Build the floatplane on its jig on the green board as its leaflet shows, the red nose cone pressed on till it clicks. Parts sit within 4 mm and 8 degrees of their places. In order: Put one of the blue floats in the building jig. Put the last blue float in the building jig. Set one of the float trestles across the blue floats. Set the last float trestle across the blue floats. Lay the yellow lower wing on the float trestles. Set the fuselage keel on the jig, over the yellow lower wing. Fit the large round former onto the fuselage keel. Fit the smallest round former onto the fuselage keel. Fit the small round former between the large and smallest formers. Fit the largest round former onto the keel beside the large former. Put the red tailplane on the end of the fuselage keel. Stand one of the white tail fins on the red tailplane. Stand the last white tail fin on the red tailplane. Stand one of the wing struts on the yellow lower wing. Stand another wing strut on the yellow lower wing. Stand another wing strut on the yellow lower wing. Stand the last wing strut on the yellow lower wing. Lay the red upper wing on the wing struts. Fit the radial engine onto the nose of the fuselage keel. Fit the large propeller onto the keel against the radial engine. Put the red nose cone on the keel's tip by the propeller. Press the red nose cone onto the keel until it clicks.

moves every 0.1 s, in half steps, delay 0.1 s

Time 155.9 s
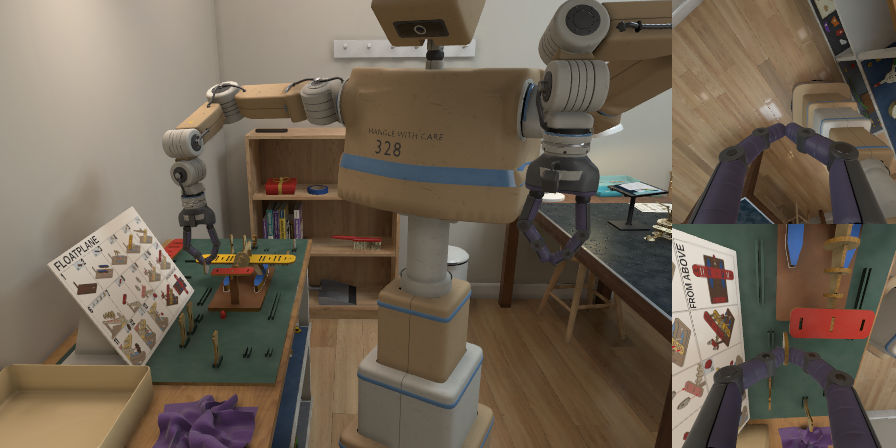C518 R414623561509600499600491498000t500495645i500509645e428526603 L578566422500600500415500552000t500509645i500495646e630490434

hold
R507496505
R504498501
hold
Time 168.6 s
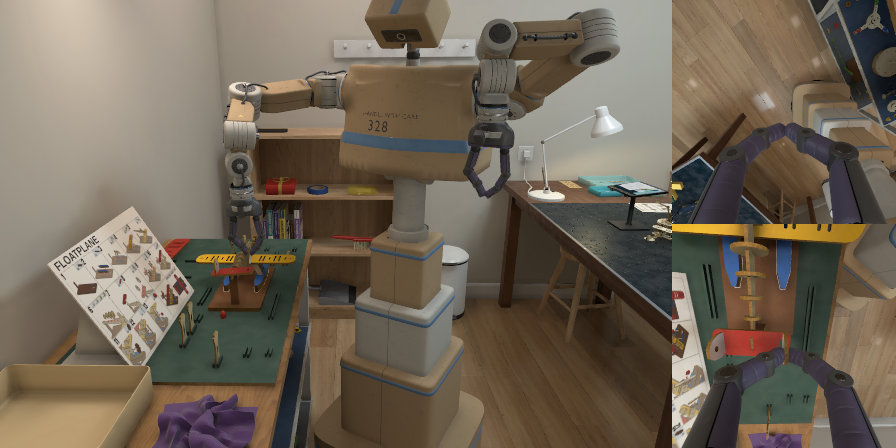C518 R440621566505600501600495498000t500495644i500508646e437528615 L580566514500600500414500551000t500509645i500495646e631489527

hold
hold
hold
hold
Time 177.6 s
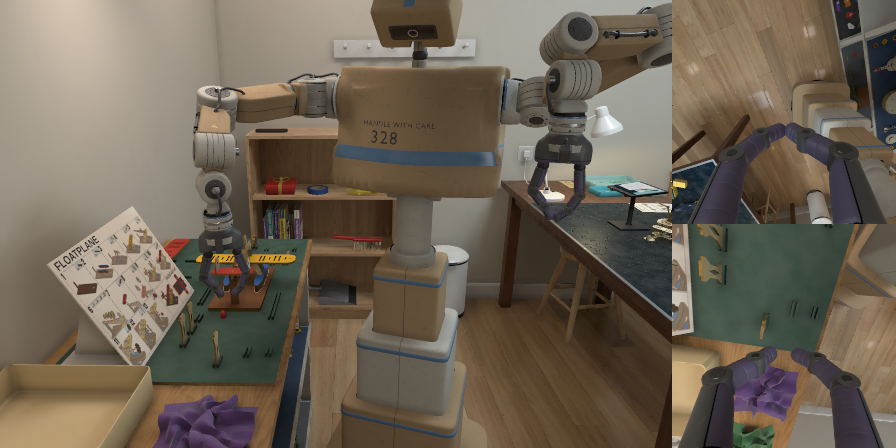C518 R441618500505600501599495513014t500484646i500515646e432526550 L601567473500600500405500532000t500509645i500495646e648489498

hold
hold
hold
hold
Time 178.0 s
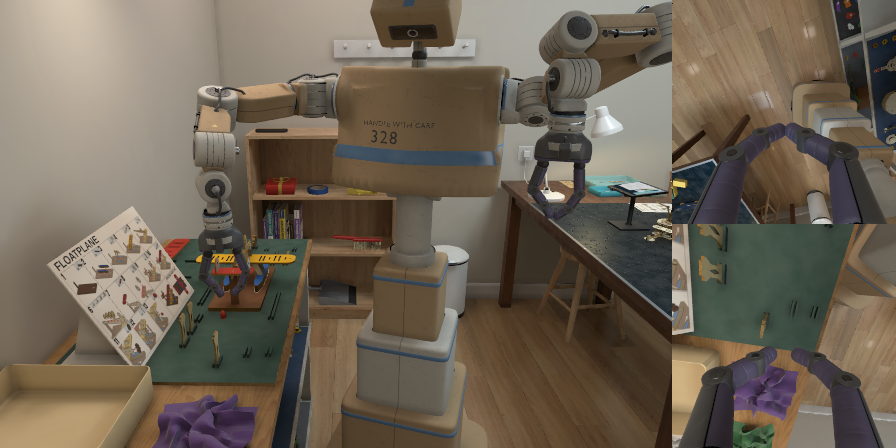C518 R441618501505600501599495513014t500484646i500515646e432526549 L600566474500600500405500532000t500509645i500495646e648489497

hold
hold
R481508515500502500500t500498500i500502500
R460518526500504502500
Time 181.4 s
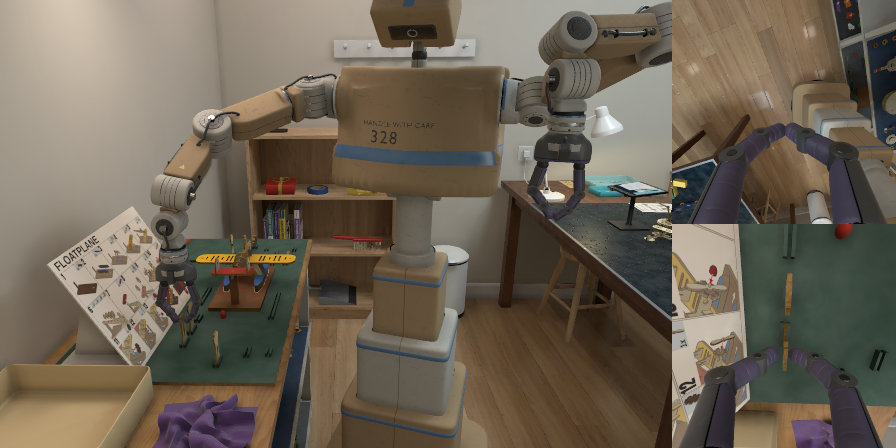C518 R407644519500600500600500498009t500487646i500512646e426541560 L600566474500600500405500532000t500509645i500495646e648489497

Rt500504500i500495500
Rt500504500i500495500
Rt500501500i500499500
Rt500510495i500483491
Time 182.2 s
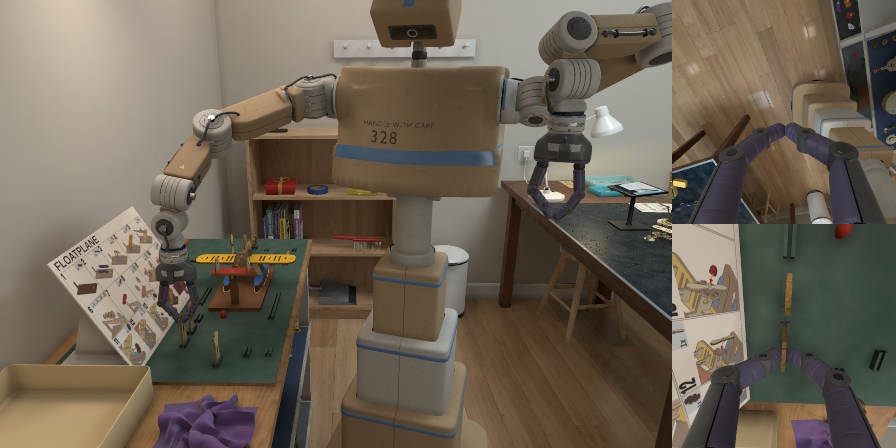C518 R407643519500600500600500499000t500493645i500506645e426541560 L600566474500600500405500532000t500509645i500495646e648489497

R495470519
R486472536t500527483
R478470563
R473466585e462464577
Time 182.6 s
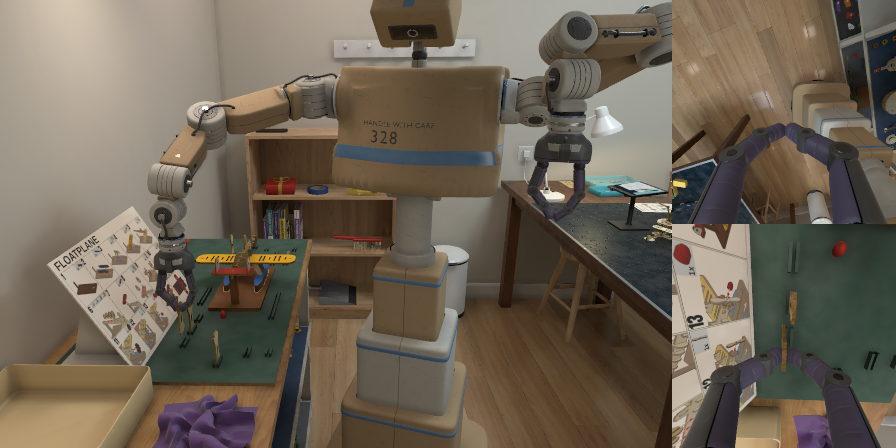C518 R405637524500600500600500498000t500493645i500506645e421537565 L600566474500600500405500532000t500509645i500495646e648489497

R477468598
R484470605
R494476608
R500480607500500498500
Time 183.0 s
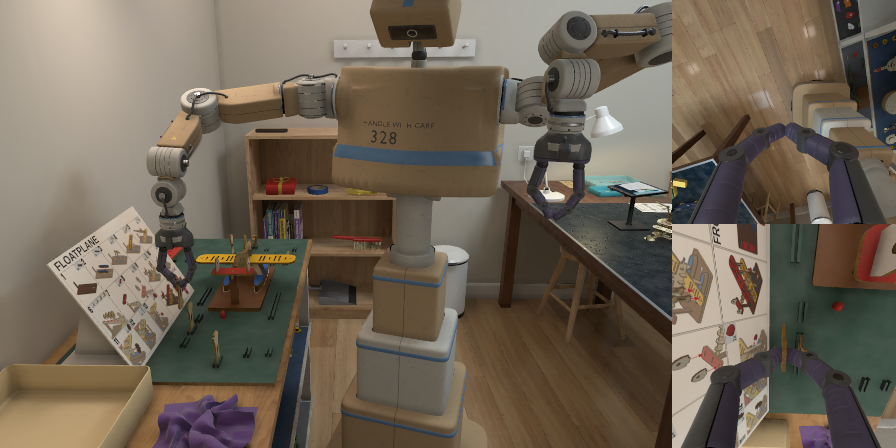C518 R400631545500600500600500498000t500493645i500506645e413530585 L600566474500600500405500532000t500509645i500495646e648490497

R504482606
R508482604501500496500
R510480607
R508476606501500496500
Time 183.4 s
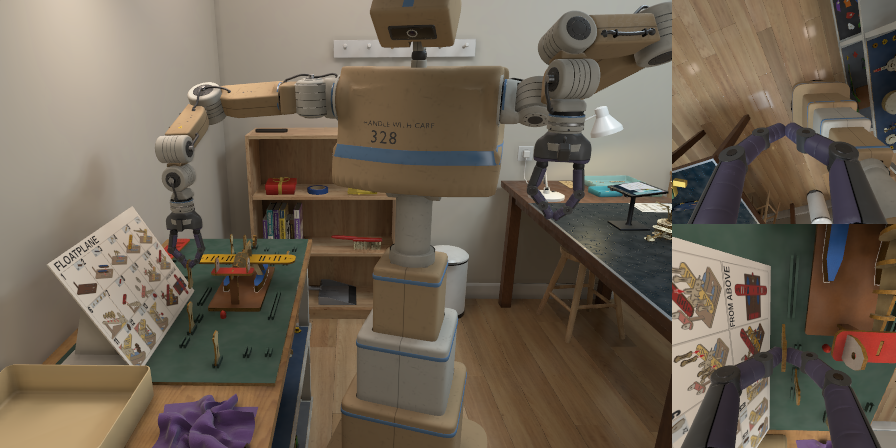C518 R400628568501600500600499499000t500493645i500506645e412527608 L600566474500600500405500532000t500509645i500495646e648490497

R505474604501500494500
R500472605
R496474607e536500580
R498480605502500498500e540498573
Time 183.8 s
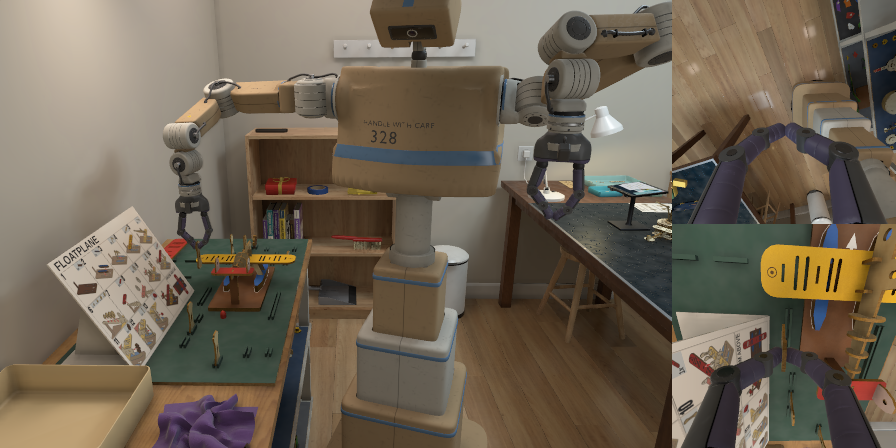C518 R400623591504600500600496499000t500493645i500506645e418526630 L600566474500600500405500532000t500509645i500495646e647490497

R501492589e534498554
R503500573e528498541
R504500541500500500500
hold
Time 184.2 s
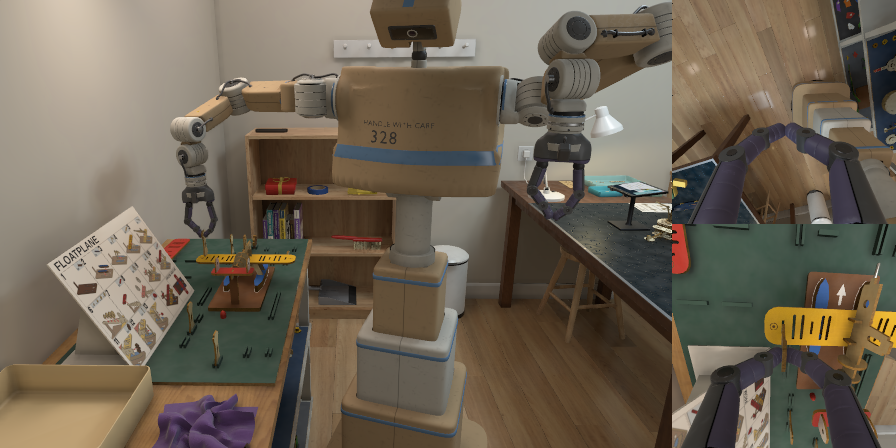C518 R400622609505600500600495498000t500493645i500506645e426525643 L600566474500600500405500532000t500509645i500495646e647490497

hold
hold
R504508501502500502500
R506516501501500504500
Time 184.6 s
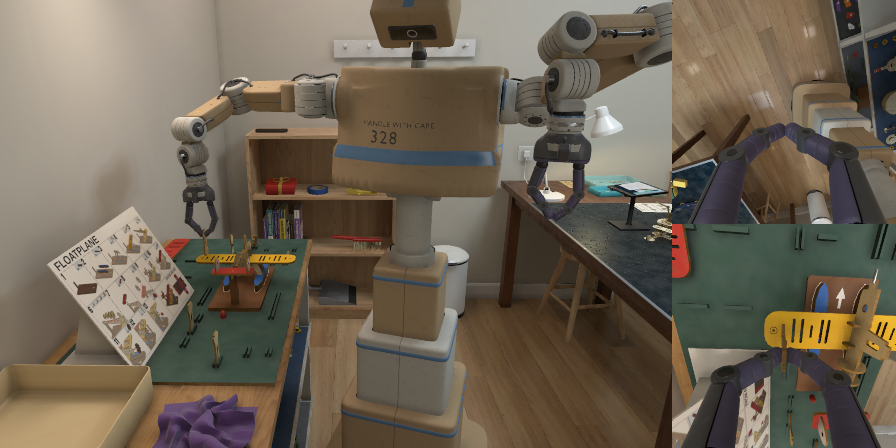C518 R400622609504600500600496498000t500493645i500506645e427525644 L600566474500600500405500532000t500509645i500495646e647490497

R506510503
hold
hold
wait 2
R502502500498500502500
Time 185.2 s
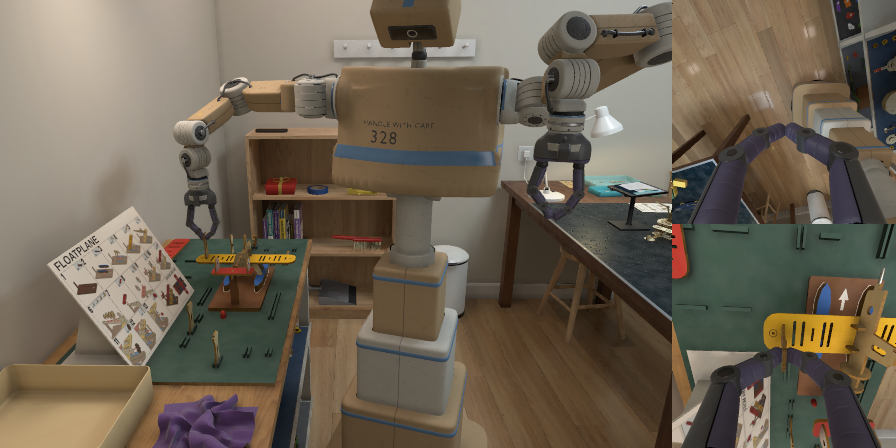C518 R400624609503600501600497498000t500493645i500506645e426526644 L600566474500600500405500532000t500509645i500495646e647490497

R500506500
hold
hold
hold
R506498503500502502500
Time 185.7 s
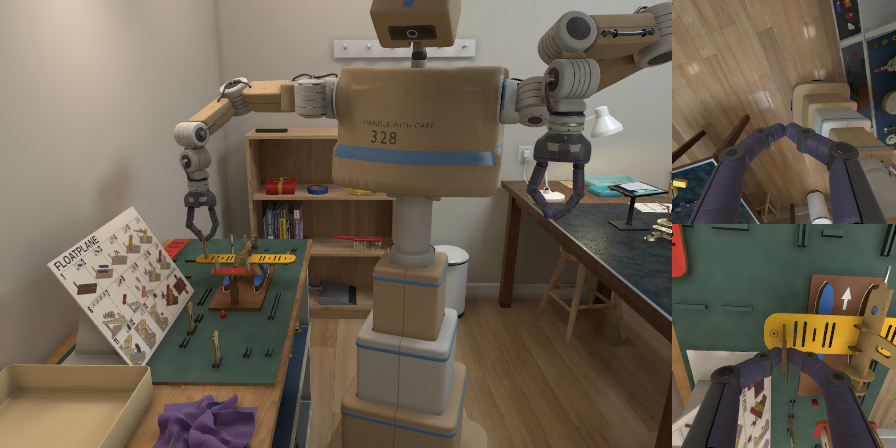C518 R400625609502600500600498498000t500493645i500506645e426526644 L600566474500600500405500532000t500509645i500495646e647490497

R506500503
R504500503500500502500
R502498500
hold
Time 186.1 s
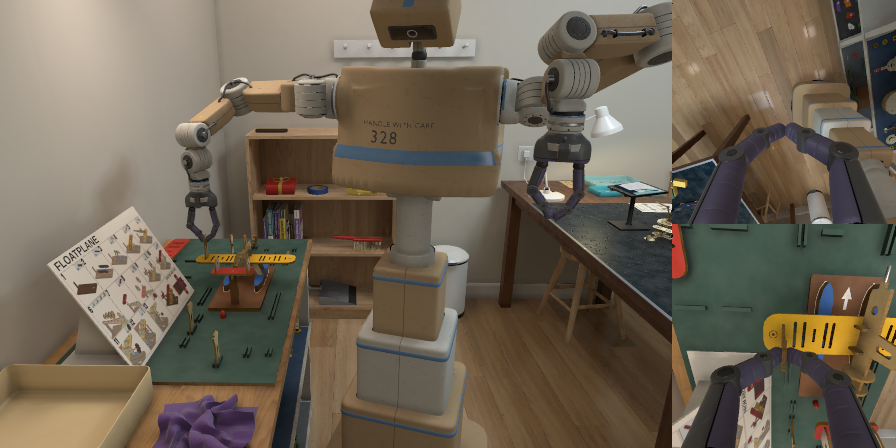C518 R400626609501600500600499498000t500493645i500506645e427526645 L600566474500600500405500532000t500509645i500495646e647490497

hold
Rt500521488i500468479
Rt500507497i500488495
Rt500499500i500501500
Rt500497500i500503500
Rt500496500i500504500
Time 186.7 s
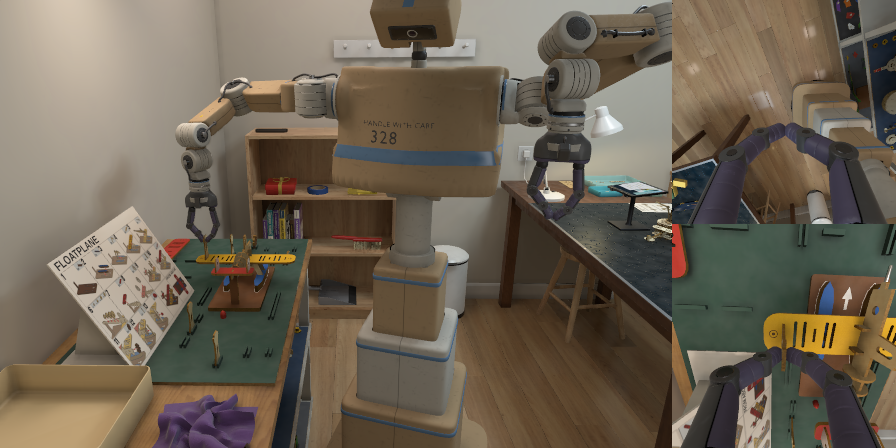C518 R400626609501600500600499498001t500491645i500508646e427526645 L600566474500600500405500532000t500509645i500495646e647490497

hold
Ri500504500
Rt500498500
Ri500503500
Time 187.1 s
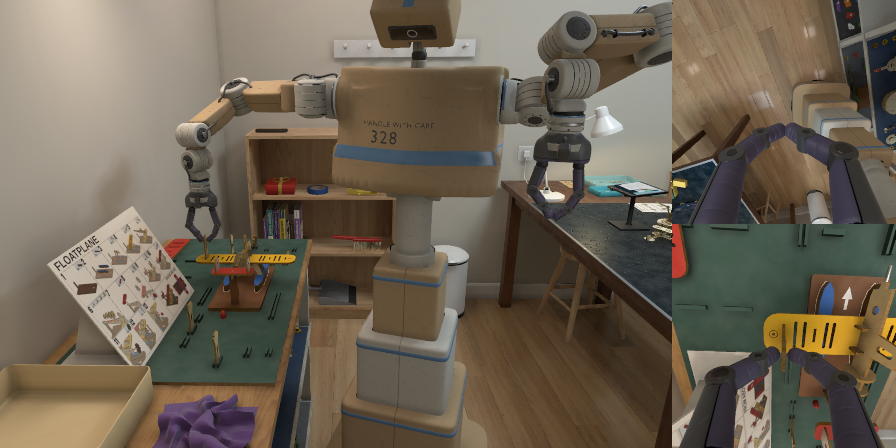C518 R400626609501600500600499498008t500487645i500512646e427526645 L600566474500600500405500532000t500509645i500495646e647490497

Rt500498501
R502494502
R502476502
R504462499t500499500
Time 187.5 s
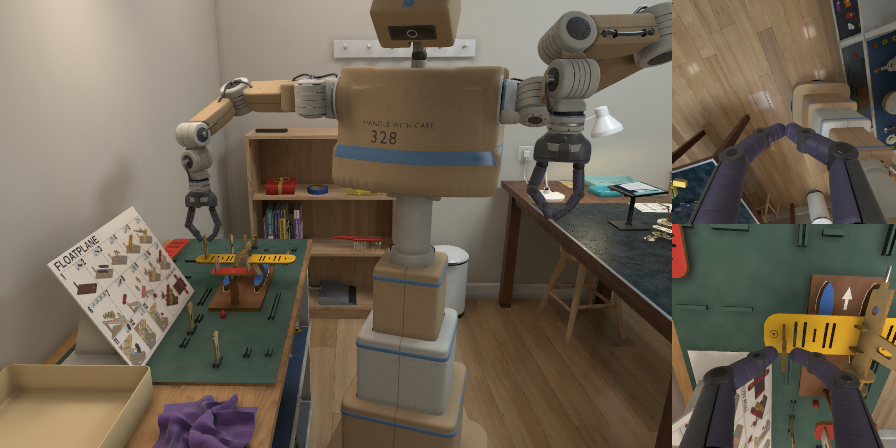C518 R400625609501600500600499498013t500485646i500514646e427526645 L600566474500600500405500532000t500509645i500495646e647490497

R505468483
R506482460
R510490431
R514492407
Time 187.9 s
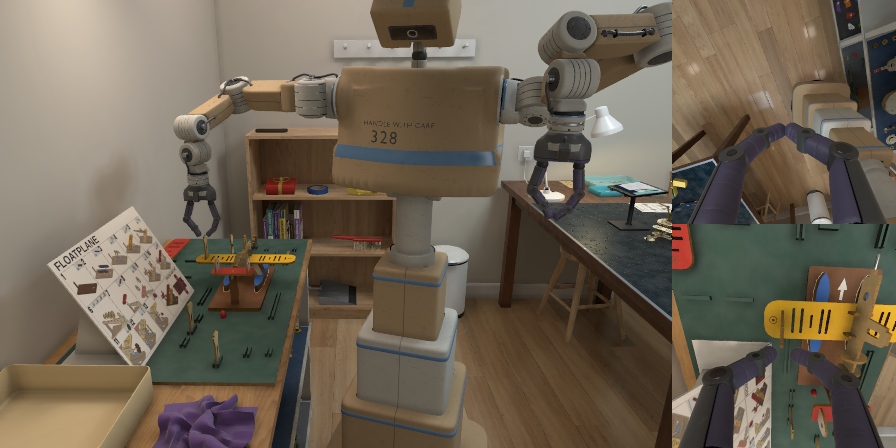C518 R401620603501600500600499498014t500484646i500514646e426525644 L600566474500600500405500532000t500509645i500495646e647490497

R519494400
R521498398
R523502398
R527506399
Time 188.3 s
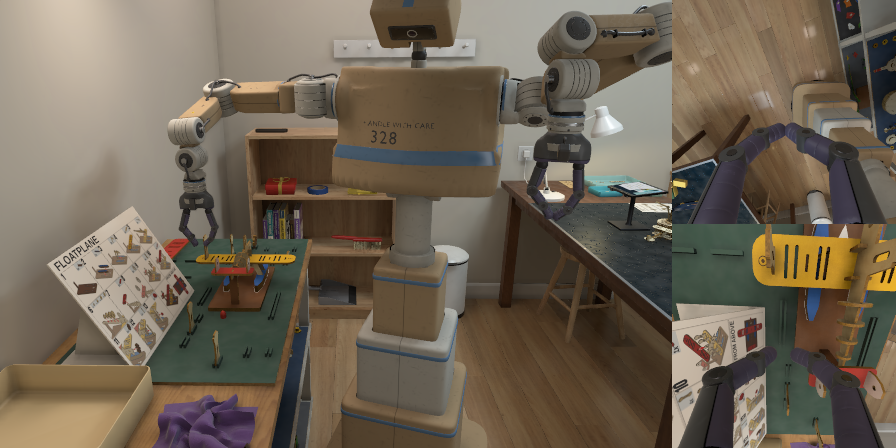C518 R405620581501600500600499498014t500484646i500514646e417525629 L600566474500600500405500533000t500509645i500495646e647490497

R530508397
R531512400e479504398
R535516400e488504393
R535518402e496504392
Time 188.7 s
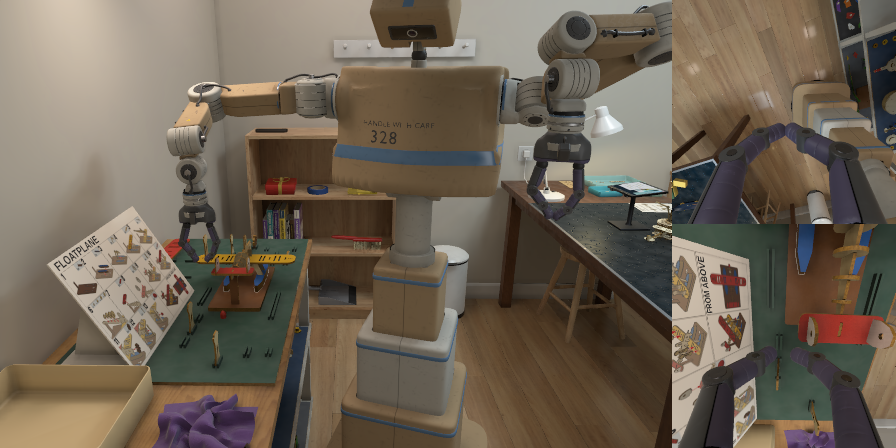C518 R411623559501600500600499498014t500484646i500514646e412527608 L600566474500600500405500532000t500509645i500495646e647490497

R537522404500500502500
R539522405
R539522405
R537520404
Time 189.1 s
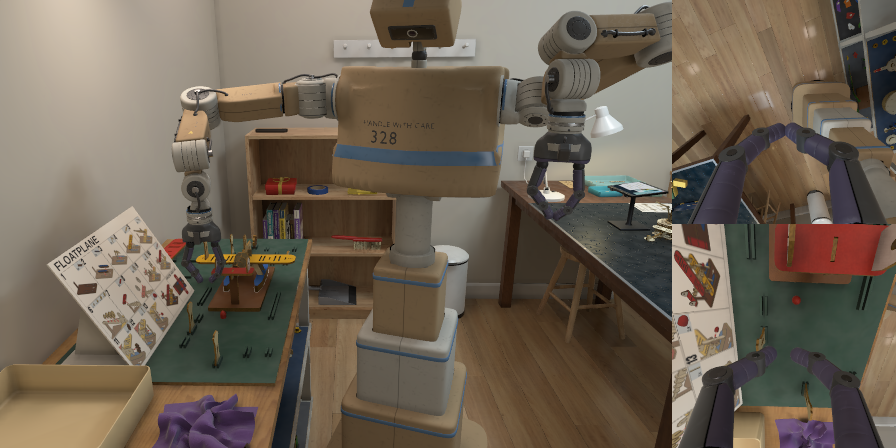C518 R419628537501600501600499498014t500484646i500514646e413529585 L600566474500600500405500532000t500509645i500495646e648490497

R533516402
R531512402
R529510401
R529512405
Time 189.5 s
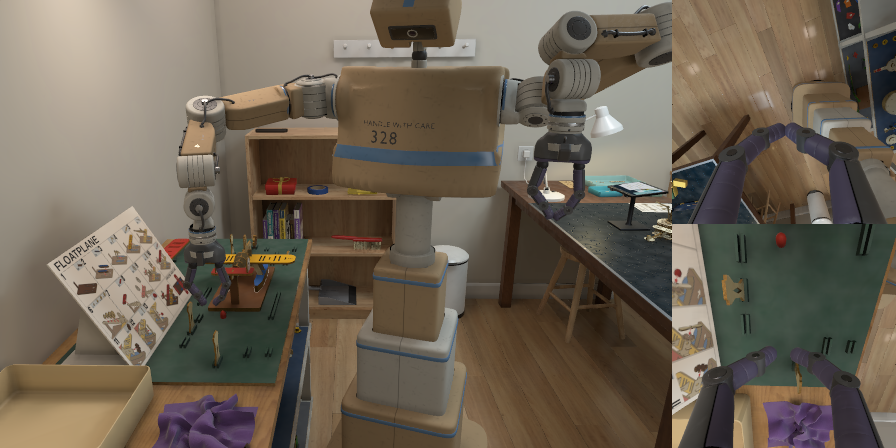C518 R426632516501600501600499498014t500484646i500514646e422533564 L600566474500600500405500532000t500509645i500495646e648490497

R529512415
R524510437
R515506466
hold
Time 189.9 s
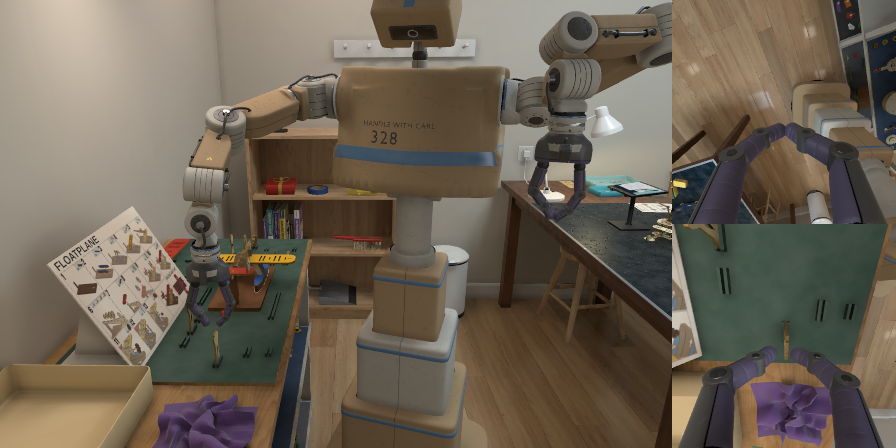C518 R432636499501600501600499498014t500484646i500514646e436538547 L600566474500600500405500532000t500509645i500495646e648490497

R500496502
R497496504
hold
hold
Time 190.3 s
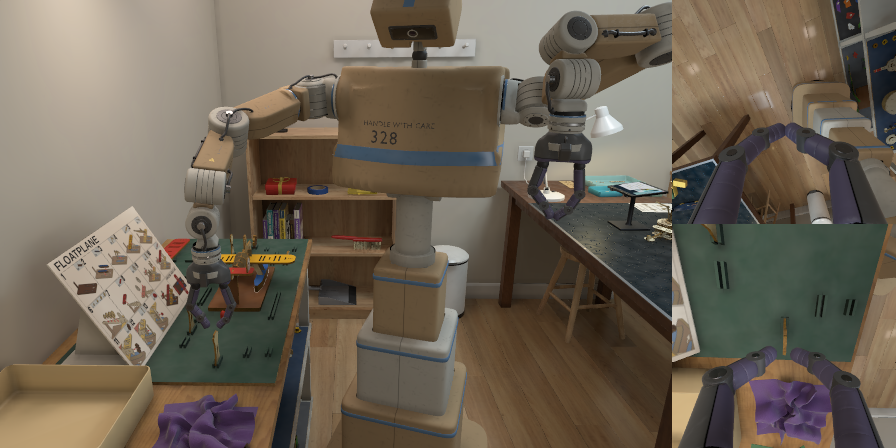C518 R432636498501600500600499498014t500484646i500514646e438538545 L600566474500600500405500532000t500509645i500495646e648490497

hold
hold
R499496506
hold
hold
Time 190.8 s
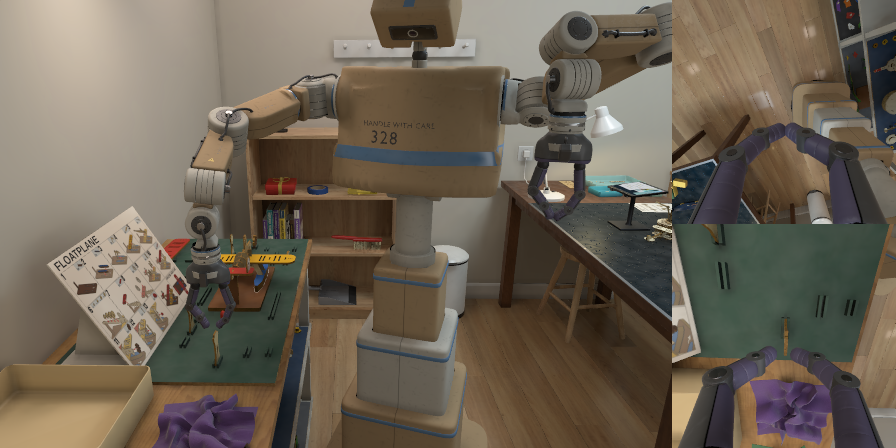C518 R432636498500600500600500498014t500484646i500514646e438538545 L600566474500600500405500532000t500509645i500495646e648490497

hold
R503514505t500498500i500503500
R503530505
R503536505500500502500
R504532503
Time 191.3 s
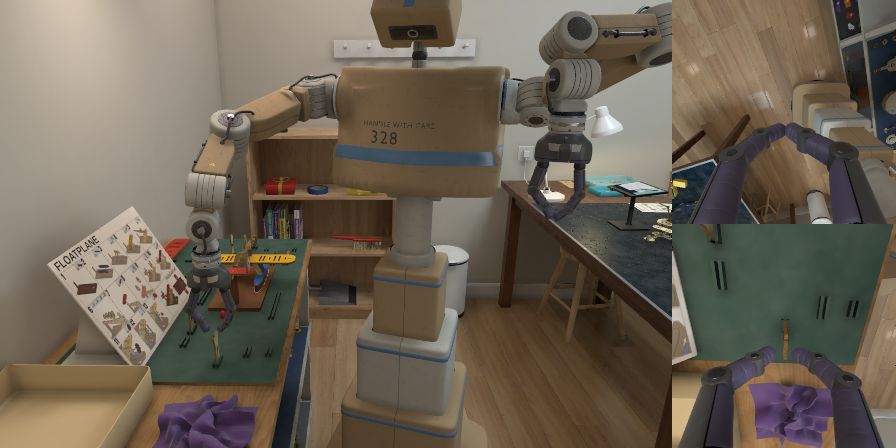C518 R432639499501600500600499498017t500483646i500516646e439541545 L600566474500600500405500532000t500509645i500495646e648490497

R503518505
hold
hold
hold
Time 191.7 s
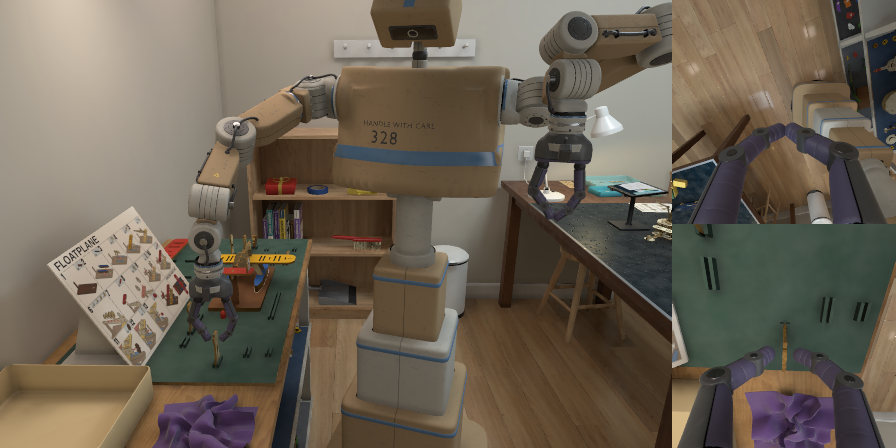C518 R432644499500600500600500498019t500482646i500517646e442544544 L600566474500600500405500532000t500509645i500495646e648490497

Rt500505500i500496500
hold
Rt500505500i500496500
Rt500505500i500496500
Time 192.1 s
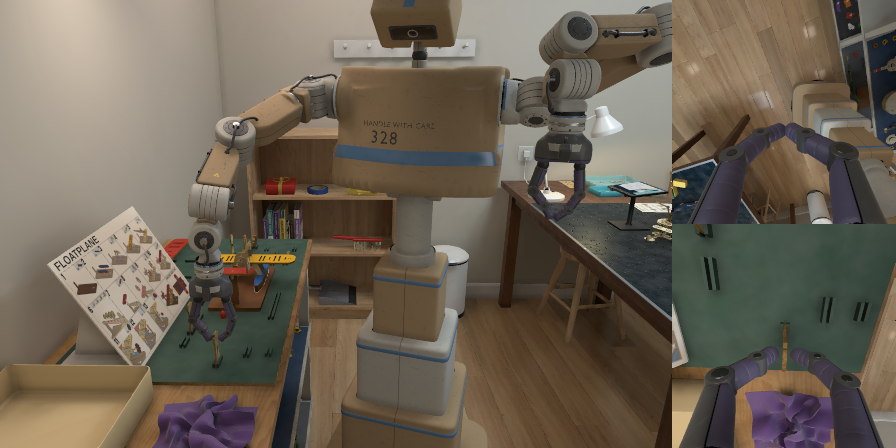C518 R432644499500600500600500498011t500487646i500514646e442544544 L600566474500600500405500532000t500509645i500495646e648490497

Rt500505500i500496500
Rt500505500i500496500
Rt500505500i500496500
Rt500501500i500499500
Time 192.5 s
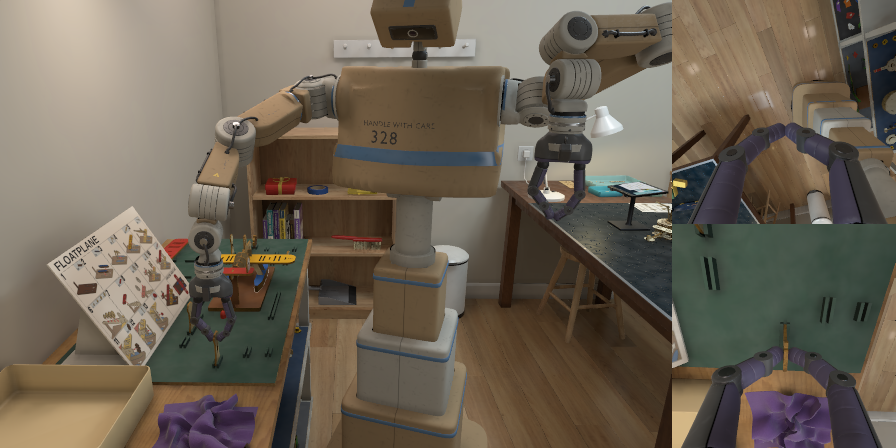C518 R432644499500600500600500498002t500492646i500511647e442544544 L600566474500600500405500532000t500509645i500495646e648490497

Rt500511494i500483492
Rt500521487i500468480
Rt500529480i500459469
Rt500527481i500460470
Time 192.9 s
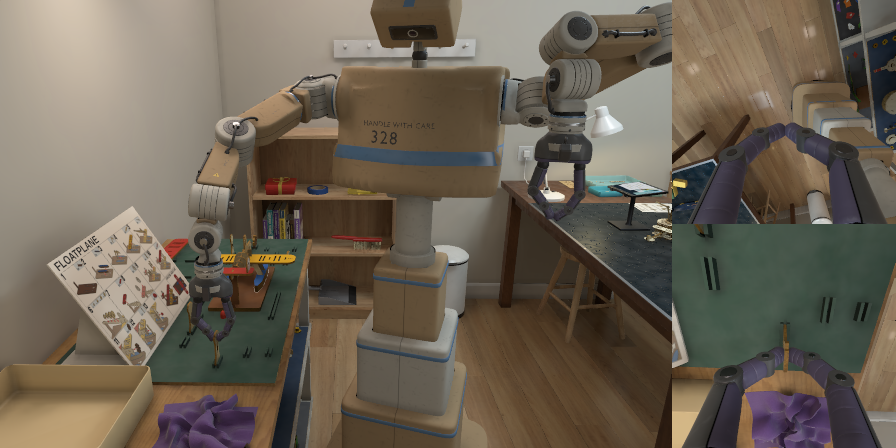C518 R432644499500600500600500498000t500495645i500509646e442544544 L600566474500600500405500532000t500509645i500495646e648490497

R501490504t500527482
R501476504
R498470514
R492472529
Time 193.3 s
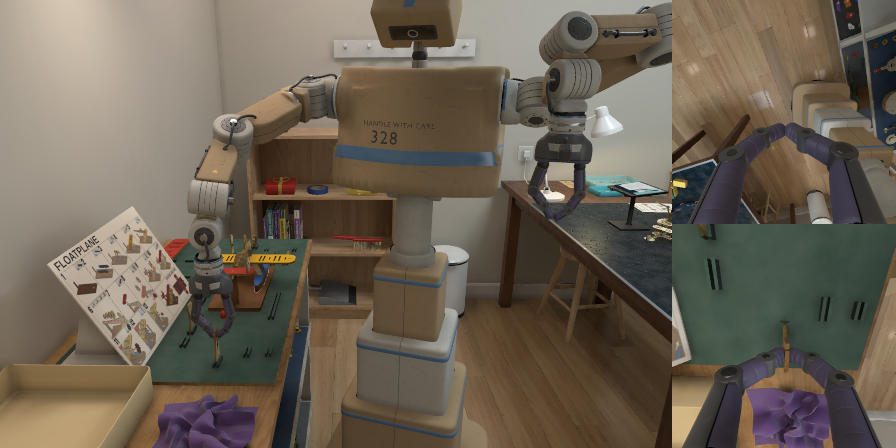C518 R432641499500600500600500498000t500495645i500509645e440542544 L600566474500600500405500532000t500509645i500495646e648490497

R484472552
R476466577e434468565
R470464593e431466579
R469464600500500498500e438470586
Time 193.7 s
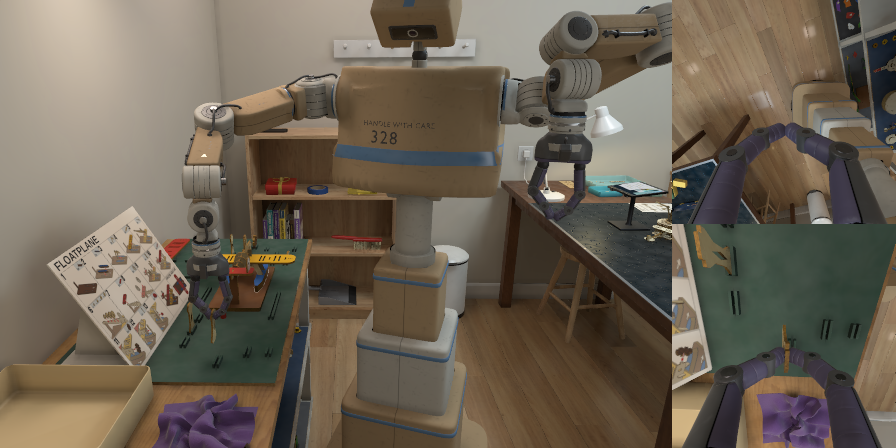C518 R428635511499600500600501498000t500495645i500509645e428537555 L600566474500600500405500532000t500509645i500495646e648490497

R467468600e450472592
R467470596
R465472598
R465474598
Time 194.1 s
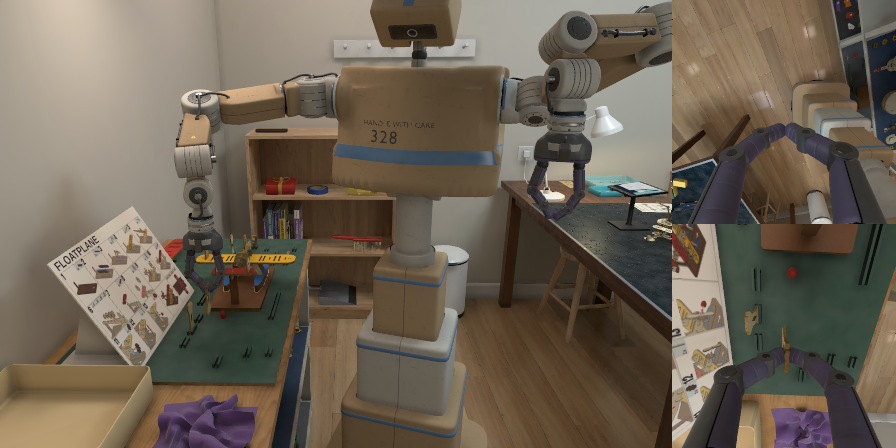C518 R420628532499600499600501498000t500495645i500509645e416530575 L600566474500600500405500532000t500509645i500495646e648489497

R464474602501500496500
R465476600
R471478599
R479476600502500498500
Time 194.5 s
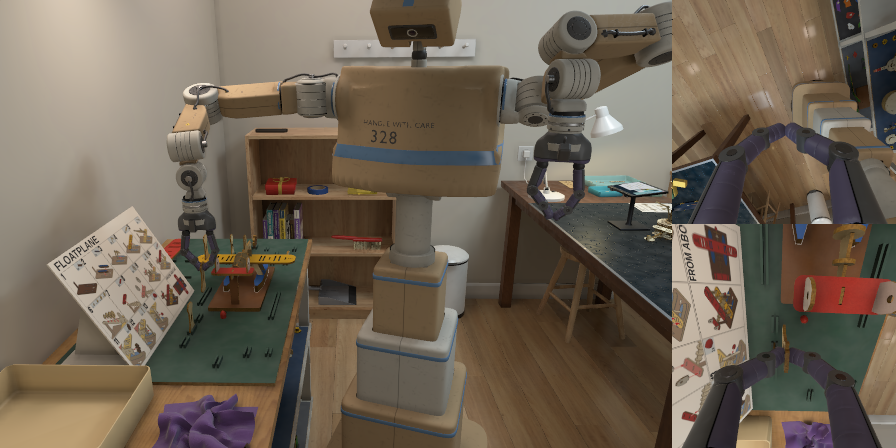C518 R412624553501600499600499498000t500495645i500509645e411527598 L600566474500600500405500532000t500509645i500495646e648489497

R490478604
R500482605500500498500
R508488606500500498500
R510494607e537500591
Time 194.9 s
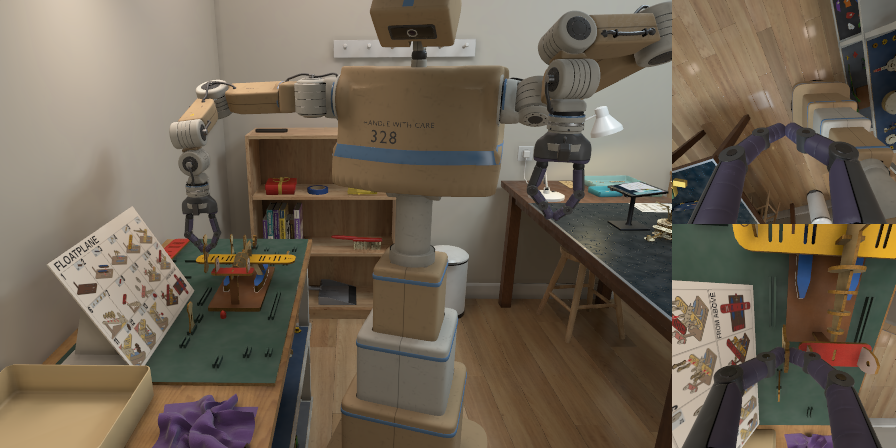C518 R410620576502600499600498498000t500495645i500509645e414526620 L600566474500600500405500532000t500509645i500495646e648489497

R510500607502500498500e545506588
R510504607500500498500
R509506600500500498500
R509508590
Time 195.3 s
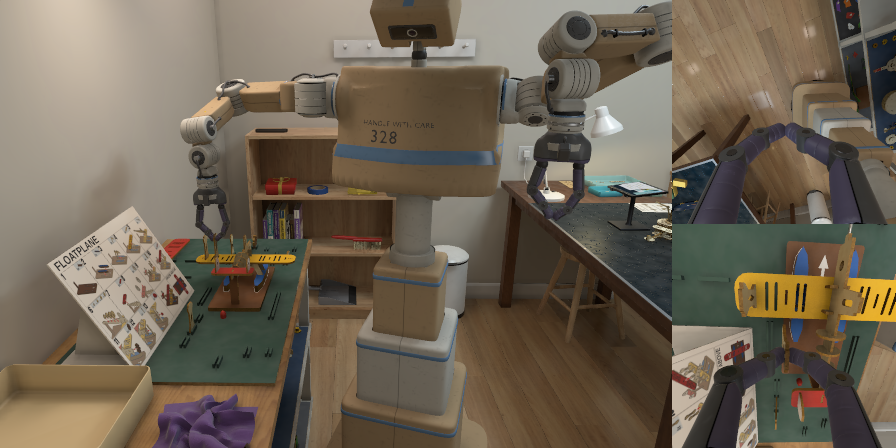C518 R411621599503600499600497498000t500495645i500509645e424526641 L600566474500600500405500532000t500509645i500495646e647489497

R507506564
R504502529
hold
hold
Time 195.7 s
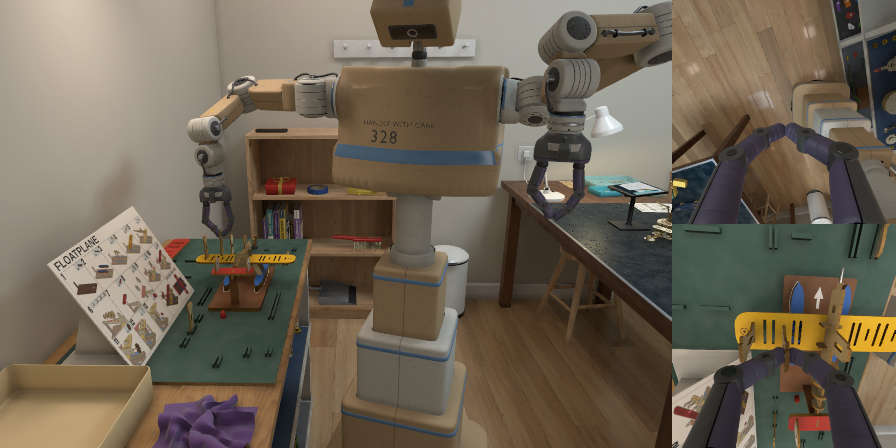C518 R412622609504600500600496498000t500495645i500509645e431525650 L600566474500600500405500532000t500509645i500495646e647489497

R502496500
hold
hold
R504496499
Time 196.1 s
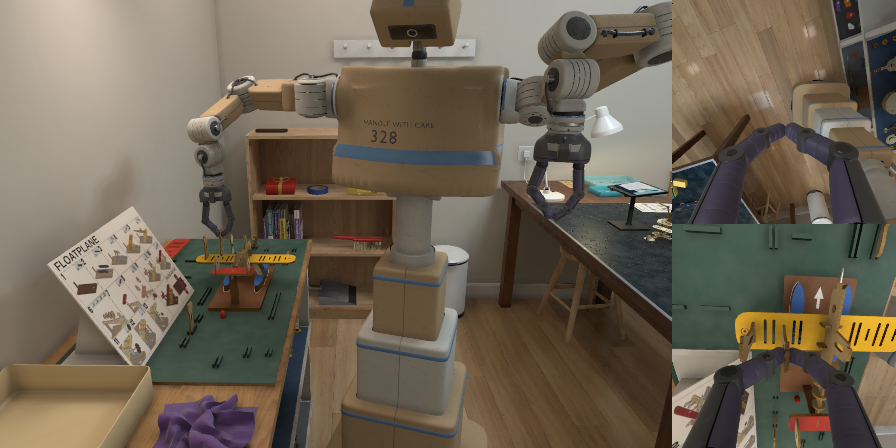C518 R412622609504600500600496498000t500495645i500509645e431524650 L600566474500600500405500532000t500509645i500495646e647489497

hold
hold
hold
R500506500500500498500t500526483
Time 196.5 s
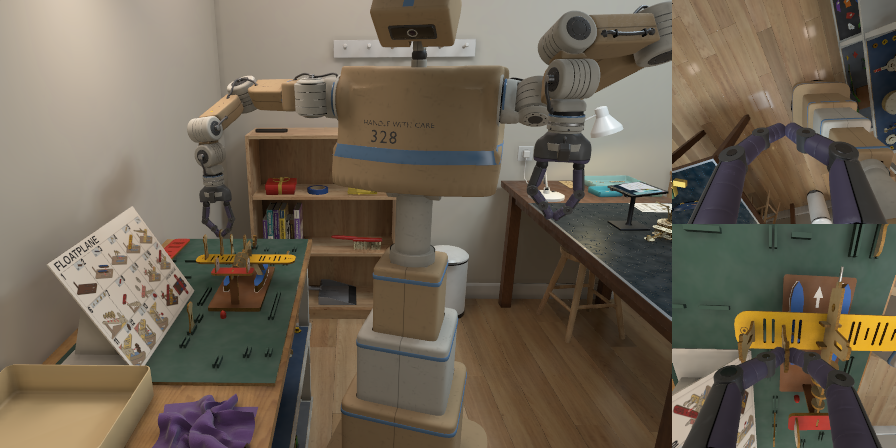C518 R412622609504600500600496498000t500495645i500509645e431524649 L600566474500600500405500532000t500509645i500495646e647489497

R500514500
R500510500
R502502502
hold
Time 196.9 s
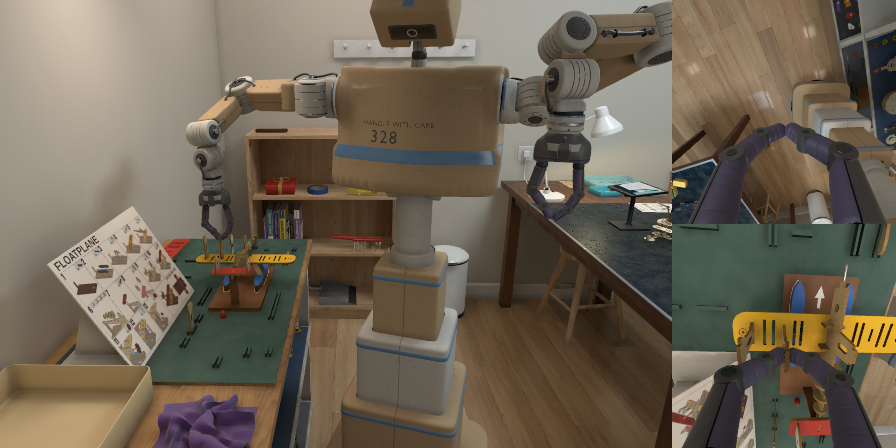C518 R411624609505600500600495498000t500495645i500509645e430525648 L600566474500600500405500532000t500509645i500495646e647489497

hold
hold
R502502502i500459469
R504506503
hold
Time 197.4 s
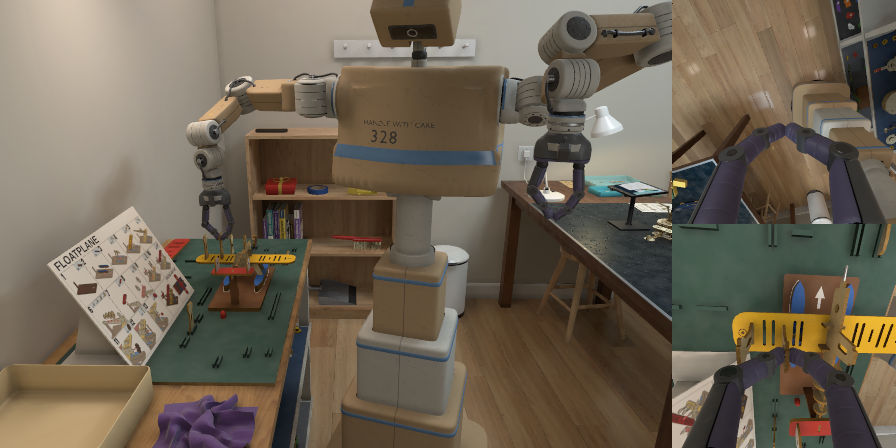C518 R412625609505600500600495498000t500495645i500509645e430525648 L600566474500600500405500532000t500509645i500495646e647489497

R502498500
hold
hold
R502498502
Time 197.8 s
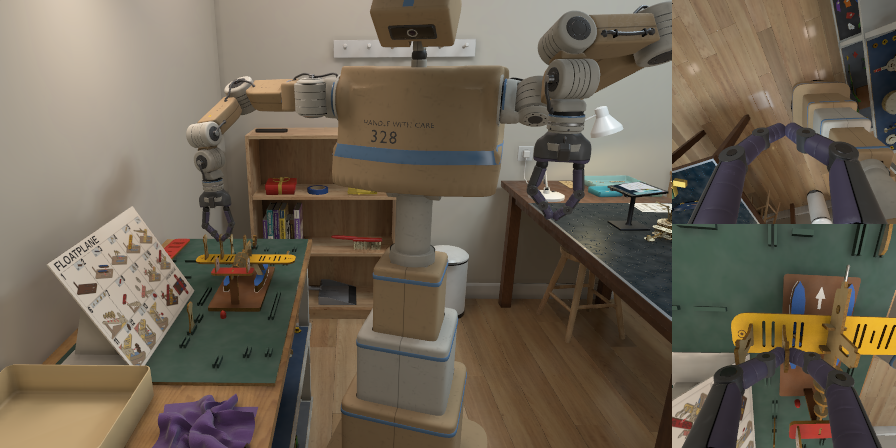C518 R412626609505600500600495498000t500495645i500509645e429525648 L600566474500600500405500532000t500509645i500495646e647489497

R502500502
hold
R502498500
hold
hold
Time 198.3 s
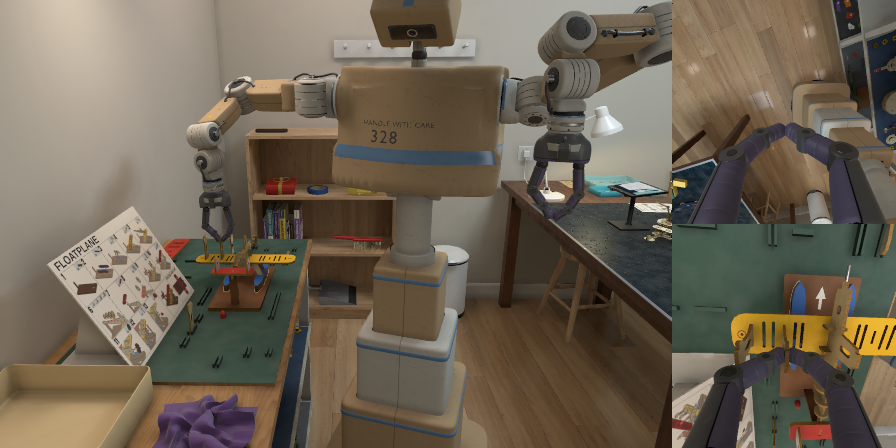C518 R412626609505600500600495498000t500495645i500509645e429525648 L600566474500600500405500532000t500509645i500495646e647489497

Rt500520489i500467479
Rt500507497i500488495
Rt500499500i500501500
Rt500497500i500503500
Rt500496500i500504500
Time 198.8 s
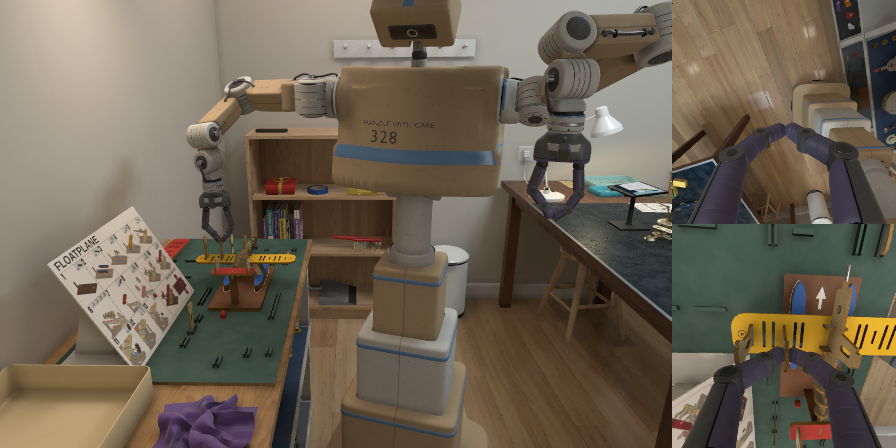C518 R412626609505600500600495498000t500494645i500510646e429525648 L600566474500600500405500532000t500509645i500495646e647489497

hold
Rt500496500
Rt500496500
Rt500496500i500501500
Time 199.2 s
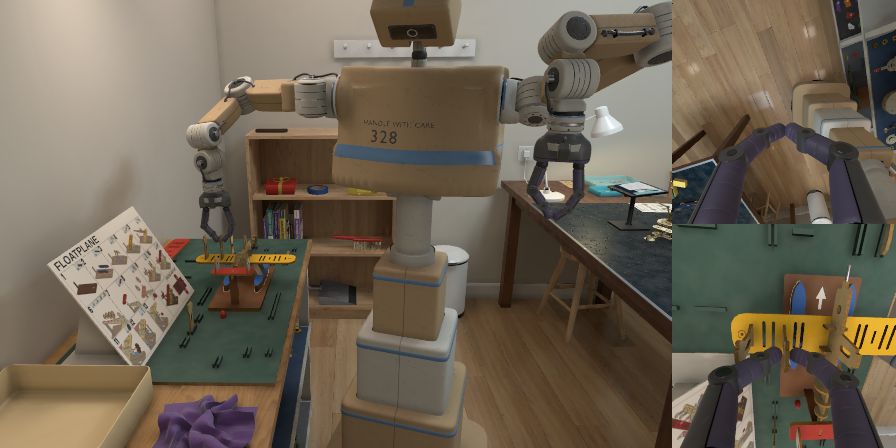C518 R412626609505600500600495498008t500489645i500514646e429525648 L600566474500600500405500532000t500509645i500495646e647489497

hold
Rt500498501
R502488502
R502480502e503502505
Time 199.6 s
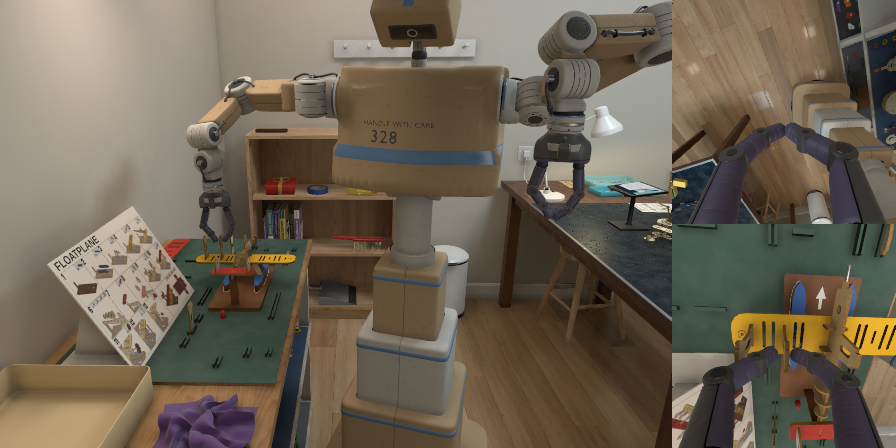C518 R412626609505600500600495498013t500485646i500514646e429525648 L600566474500600500405500532000t500509645i500495646e647489497

R502472500e505500507
R500470498e503496505
R500476484e495500493
R499488464e478502474
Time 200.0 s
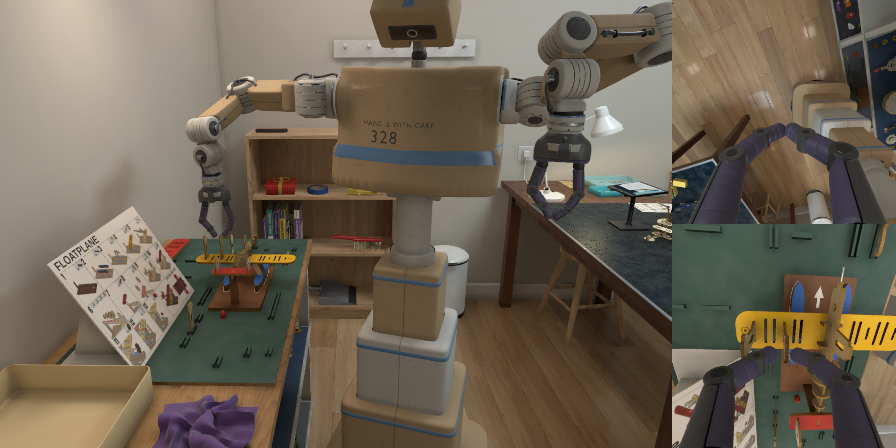C518 R411621609504600500600496498013t500485646i500514646e431525649 L600566474500600500405500532000t500509645i500495646e647490497

R495496437e459504451
R491500416e450506432
R490504405500500502500
R489506401
